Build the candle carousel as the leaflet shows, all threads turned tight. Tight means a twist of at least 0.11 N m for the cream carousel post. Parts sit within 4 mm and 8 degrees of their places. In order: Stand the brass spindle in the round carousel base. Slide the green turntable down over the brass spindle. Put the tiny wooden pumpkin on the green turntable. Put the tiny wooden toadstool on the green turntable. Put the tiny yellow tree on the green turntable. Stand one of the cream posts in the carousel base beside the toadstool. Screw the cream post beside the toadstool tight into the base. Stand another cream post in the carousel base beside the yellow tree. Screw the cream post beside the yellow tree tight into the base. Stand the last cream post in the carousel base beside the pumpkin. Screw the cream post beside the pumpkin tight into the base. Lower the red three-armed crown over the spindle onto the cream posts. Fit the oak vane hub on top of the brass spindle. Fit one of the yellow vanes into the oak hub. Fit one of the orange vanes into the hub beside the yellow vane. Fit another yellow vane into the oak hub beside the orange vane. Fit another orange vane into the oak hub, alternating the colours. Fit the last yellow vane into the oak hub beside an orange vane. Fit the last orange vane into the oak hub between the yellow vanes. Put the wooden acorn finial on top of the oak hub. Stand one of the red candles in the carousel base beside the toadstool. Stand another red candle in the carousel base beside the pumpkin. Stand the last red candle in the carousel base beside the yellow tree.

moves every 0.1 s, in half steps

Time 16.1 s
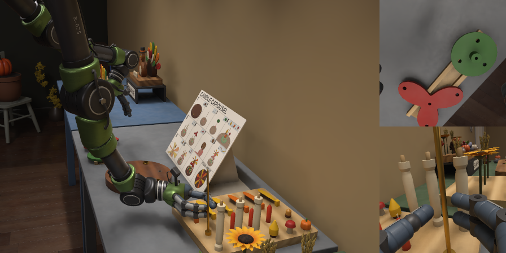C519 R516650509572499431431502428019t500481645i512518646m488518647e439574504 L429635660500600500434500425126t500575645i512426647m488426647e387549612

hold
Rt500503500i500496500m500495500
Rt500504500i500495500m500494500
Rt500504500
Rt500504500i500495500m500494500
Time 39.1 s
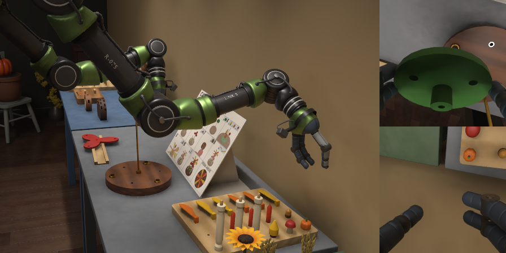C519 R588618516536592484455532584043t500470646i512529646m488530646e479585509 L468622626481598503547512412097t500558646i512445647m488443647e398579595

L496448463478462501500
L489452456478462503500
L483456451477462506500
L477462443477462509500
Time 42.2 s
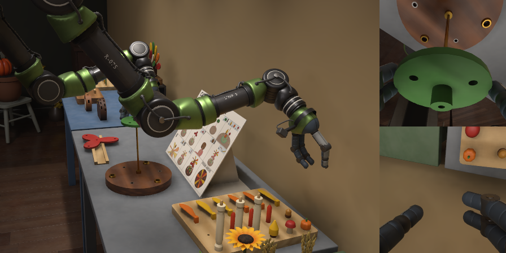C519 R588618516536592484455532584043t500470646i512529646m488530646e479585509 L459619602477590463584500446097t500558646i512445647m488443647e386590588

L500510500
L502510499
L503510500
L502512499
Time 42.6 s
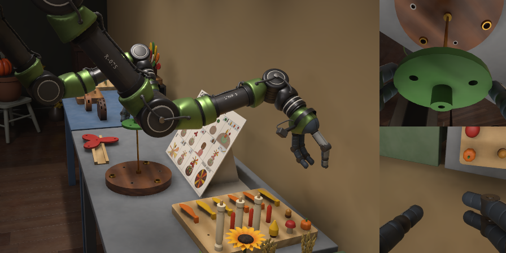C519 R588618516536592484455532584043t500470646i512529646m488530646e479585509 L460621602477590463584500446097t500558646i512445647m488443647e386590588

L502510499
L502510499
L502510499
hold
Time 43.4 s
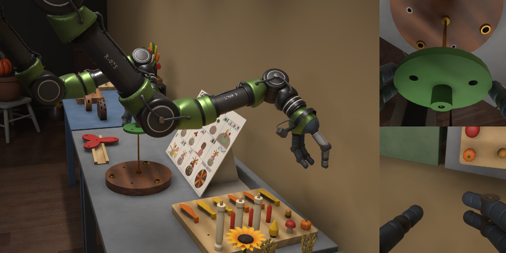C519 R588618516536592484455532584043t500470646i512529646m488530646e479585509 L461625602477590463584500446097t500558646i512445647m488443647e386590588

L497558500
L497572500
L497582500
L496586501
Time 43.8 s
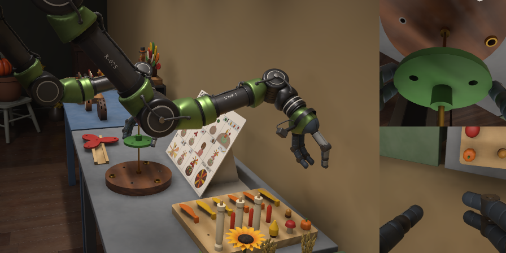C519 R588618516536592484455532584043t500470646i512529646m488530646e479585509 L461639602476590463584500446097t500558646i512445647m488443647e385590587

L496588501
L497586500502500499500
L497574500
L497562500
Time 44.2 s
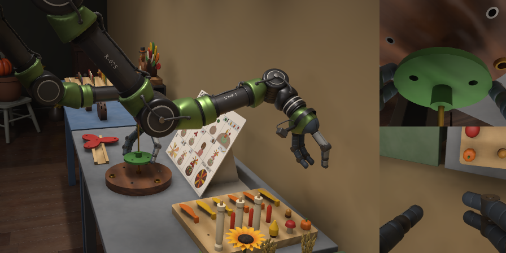C519 R588618516536592484455532584043t500470646i512529646m488530646e479585509 L461654602476590463584500446097t500558646i512445647m488443647e386590588

L497548500
L497540500
L497528500
L497522500
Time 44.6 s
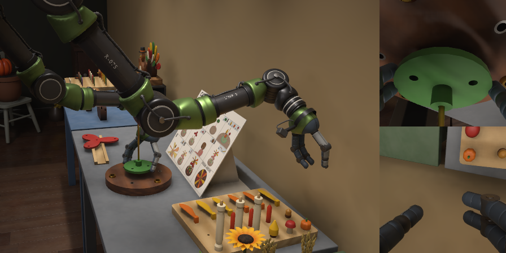C519 R588618516536592484455532584043t500470646i512529646m488530646e479585509 L461661602476590464584500446097t500558646i512445647m488443647e387589588

L497514500
L497512500
hold
hold
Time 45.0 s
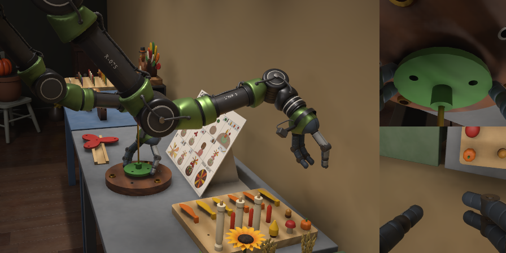C519 R588618516536592484455532584043t500470646i512529646m488530646e479585509 L461663602477590464584500446097t500558646i512445647m488443647e388588589

hold
L497498500t500486501i500511501m500512501
Lt500495500i500504500m500504500
Lt500501500i500499500m500499500
Lt500502500i500498500m500498500
Lt500503500i500497500m500497500
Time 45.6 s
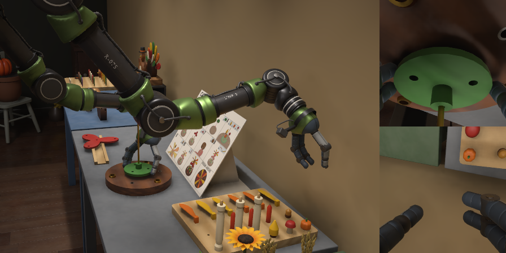C519 R588618516536592484455532584043t500470646i512529646m488530646e479585509 L461663602477590464584500446100t500560645i512443647m488441646e388588589

Lt500504500i500496500m500496500
Lt500508500i500491500m500492500
Lm500494500
Lt500504500m500496500
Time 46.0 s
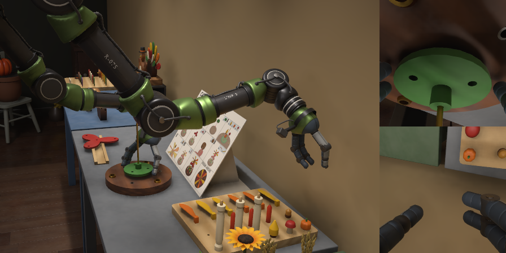C519 R588618516536592484455532584043t500470646i512529646m488530646e479585509 L461663602477590464584500446115t500567645i512435647m488434647e388588589

hold
R496504501 L498496501
R494534499505496507500 L502482506
R493570497510494510500 L505464514t500495500i500504500m500504500
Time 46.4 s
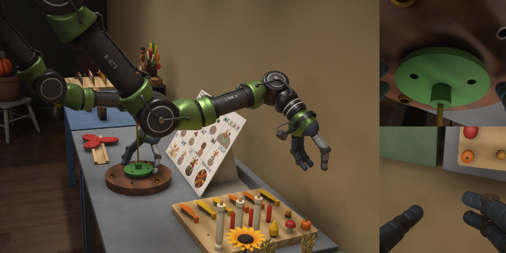C519 R588621516535593486454530583043t500470646i512529646m488530646e479585509 L462662602477590464584500446117t500568645i512433647m488433647e388588589

R492598496515494514500 L508454521500502500500t500487500i500512500m500512500
R490612497519494516500 L507454527t500487500m500512500
R490616497526496516500 L497462548503506498500t500488500i500511500m500512500
R489612495529498514500 L484474572505508494500t500489500i500512500m500512500
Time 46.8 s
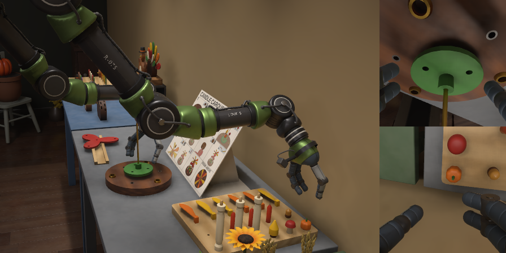C519 R587642516525597499449514585043t500470646i512529646m488530646e480585506 L463654609477591465583500444090t500554645i512446647m488447647e389586591

R490600497530500511500 L470482597506508491500t500496500i500502500m500503500
R490582497525502507500 L463482611508506490500t500491500i500507500m500507500
R494550499515502504500 L462480620508502490500t500499500i500501500m500501500
L463476621510500490500t500493500i500506500m500506500
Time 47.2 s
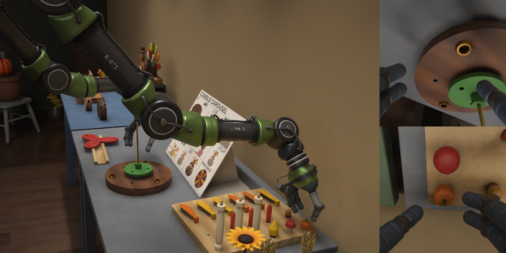C519 R586656516521597512449500586043t500470646i512529646m488530646e482584504 L457651629481594470581497441077t500547645i512452647m488453647e388584599

R497502500 L463474621512498489500t500501500i500502500m500502500
L462474620514498488500t500501500i500502500
L462476620517500486500t500502500
L463476618520504486500
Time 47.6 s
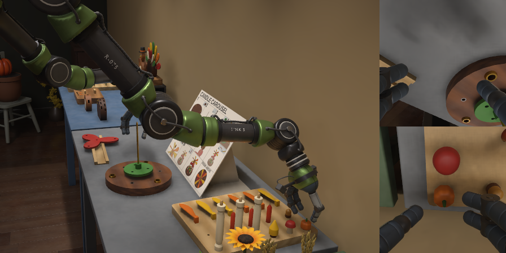C519 R586656516521597512449500586043t500470646i512529646m488530646e482584503 L451647651489597478581496442075t500547645i512454647m488455647e386580609

L463476611520506486500
L465480596519508489500
L473488563
hold
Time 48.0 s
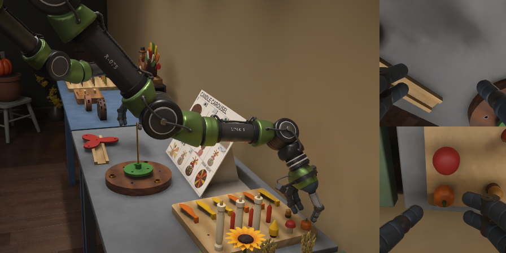C519 R586656516521597512449500586043t500470646i512529646m488530646e482584503 L446644667494599488578497438075t500547645i512454647m488455647e383576616

L495496506
hold
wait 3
L498498497
hold
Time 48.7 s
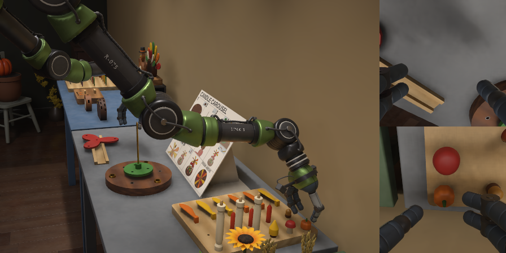C519 R586656516521597512449500586043t500470646i512529646m488530646e482584503 L446644667494599488578497438075t500547645i512454647m488455647e383576616

hold
hold
R501512502
R503526505
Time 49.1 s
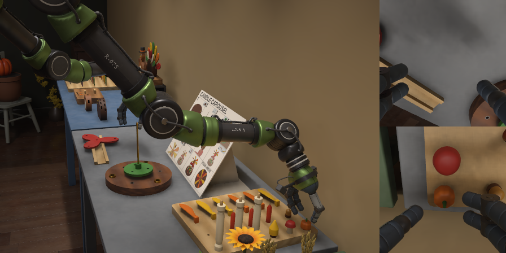C519 R586657516521597512449500586043t500470646i512529646m488530646e483584503 L446644667494599488578497438075t500547645i512454647m488455647e383576616

R506534505501498502500
R506532505
R502526503
R500520503
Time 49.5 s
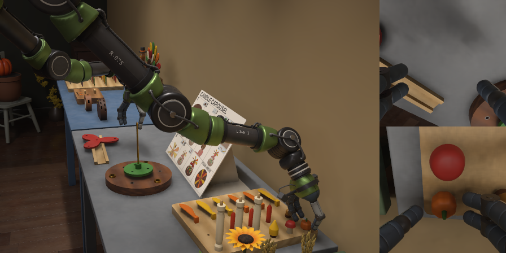C519 R587663517520597513448499586043t500470646i512529646m488530646e487580505 L446644667494599488578497438075t500547645i512454647m488455647e383576616

R498512501
hold
hold
Rt500505500i500496500m500496500
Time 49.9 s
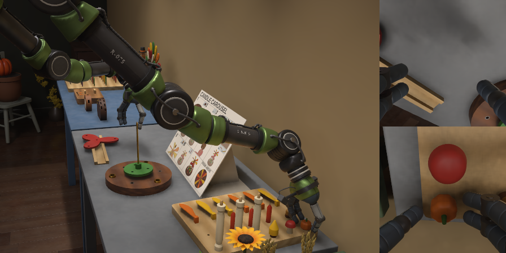C519 R588665517520597513448499586043t500470646i512529646m488530646e489578505 L446644667494599488578497438075t500547645i512454647m488455647e383576616

Ri500495500
Rt500506500m500496500
Rt500506500i500495500m500496500
Rt500506500i500495500m500496500
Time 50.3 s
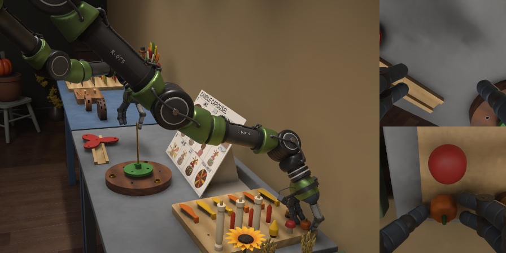C519 R588665517520597513448499586030t500477646i512524646m488525646e489578505 L446644667494599488578497438075t500547645i512454647m488455647e383576616

Rt500506500i500495500m500496500
Rt500506500i500495500m500496500
Rt500501499i500495500m500496500
Ri500501500m500496500
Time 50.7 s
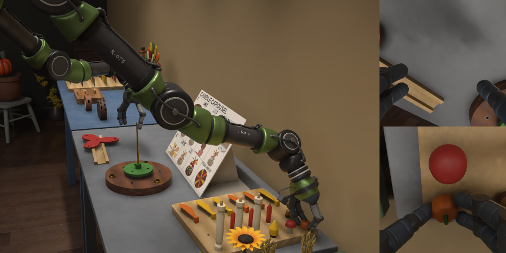C519 R588665517520597513449499586023t500480646i512520647m488521646e489578505 L446644667494599488578497438075t500547645i512454647m488455647e383576616

Ri500501500m500496501
Ri500501500m500499500
Rt500504499i500496499
Rt500505499i500494499m500498499
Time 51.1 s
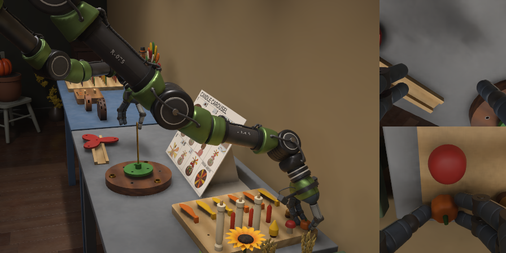C519 R588665517520597513448499586023t500480645i512520647m488520647e489578505 L446644667494599488578497438075t500547645i512454647m488455647e383576616

Rt500503499i500496499m500499499
Rm500498499
Rt500503499i500496499m500497499
Rt500504499
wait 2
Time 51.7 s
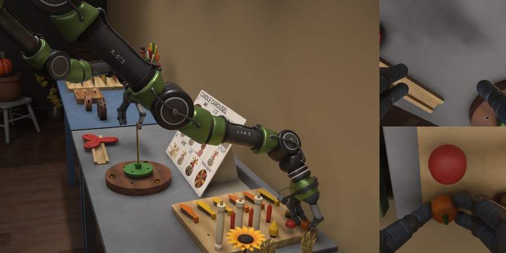C519 R588665517520597513448499586022t500481645i512520647m488519646e489578505 L446644667494599488578497438075t500547645i512454647m488455647e383576616

R497486500
R497476500
R496466501
R492462503499498498500m500497499
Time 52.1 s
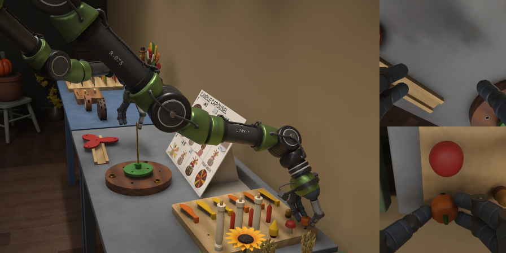C519 R587661517520597513448499586022t500481645i512520647m488519646e487580505 L446644667494599488578497438075t500547645i512454647m488455647e383576616

R480456514496494498500
R468454527495490496500t500505499i500495499
R444456546495484496500
R422464560497480495500m500496499
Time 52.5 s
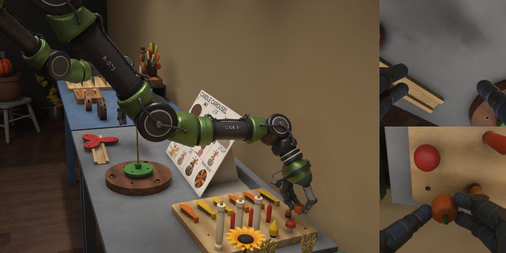C519 R581654523521597511442503582021t500481645i512520647m488519646e479586505 L446644667494599488578497438075t500547645i512454647m488455647e383576616

R405474569497476495500i500495498
R398482571497476495500t500506498i500494498
R395488569497476495500
R393492567498476497500
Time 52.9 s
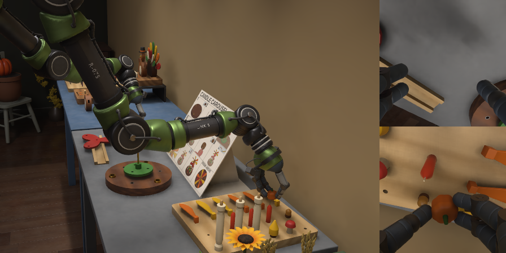C519 R563650536523597512431507572021t500481645i512519647m488519646e462595505 L446644667494599488578497438075t500547645i512454647m488455647e383576616

R393496563499476498500
R393496563502476499500
R390498560502478499500
R389498558502476499500
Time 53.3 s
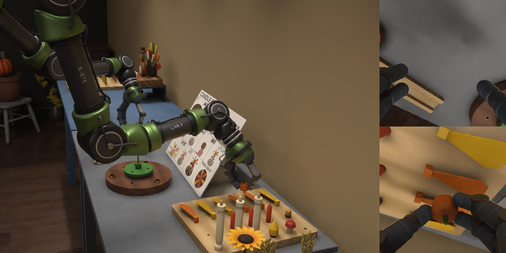C519 R544650547522596515422508562021t500481645i512519647m488519646e447601502 L446644667494599488578497438075t500547645i512454647m488455647e384576616

R388498556502476499500
R388498556501476502500
R389498554501476502500
R387500552502474503500
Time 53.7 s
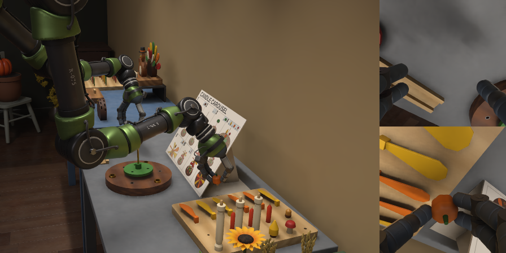C519 R524650558520596519413508549021t500481645i512519647m488519646e435603497 L446644667494599488578497438075t500547645i512454647m488455647e384576616

R386500550502472503500
R386500550502472503500
R388500549502472503500
R388500549502472503500
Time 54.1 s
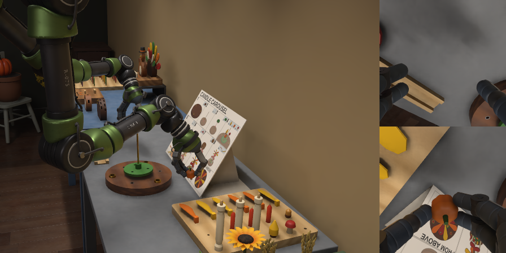C519 R503650567515596523406506533021t500481645i512519647m488519646e428604491 L446644667494599488578497438075t500547645i512454647m488455647e384576616

R386502550502472503500
R387504552501472504500
R389504554501472504500
R389504554501470504500
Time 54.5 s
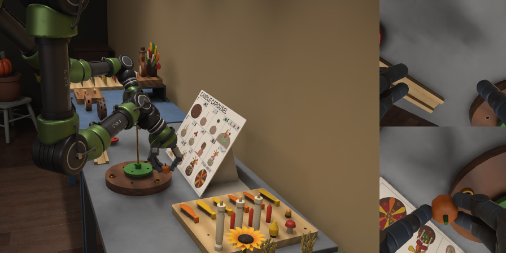C519 R483651577509597525401505517021t500481645i512519647m488519646e425604487 L446644667494599488578497438075t500547645i512454647m488455647e384576616

R390506555501470504500
R393506556499472506500
R401506554499474506500
R412506549500478503500
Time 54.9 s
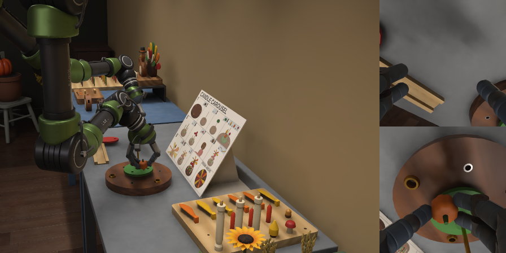C519 R464652587502597525400503499021t500481645i512519647m488519646e426604488 L446644667494599488578497438075t500547645i512454647m488455647e384576616

R429510542500482503500
R445510533500486503500
R468508520
hold
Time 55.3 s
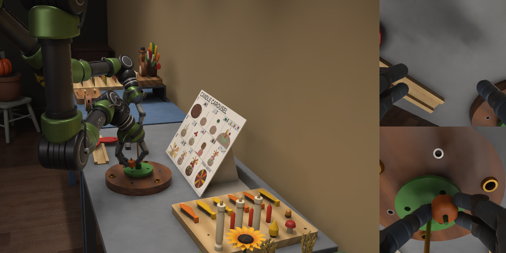C519 R455654593500597524400502492021t500481645i512519647m488519646e427604491 L446644667494599488578497438075t500547645i512454647m488455647e384576616

hold
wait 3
R500500497
R502500496
hold
